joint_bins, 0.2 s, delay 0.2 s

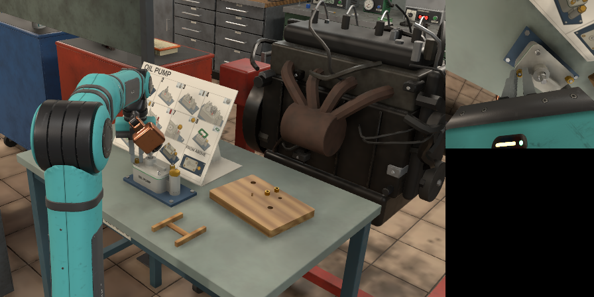R joints -44 4 100 0 76 170, 513 439 923, 0 1 -100, 81 -59 0, 12. Camera -257 -671 1583, 64 64 -42, 71 -70 4

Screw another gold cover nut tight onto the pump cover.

128 128 128 128 128 128 63
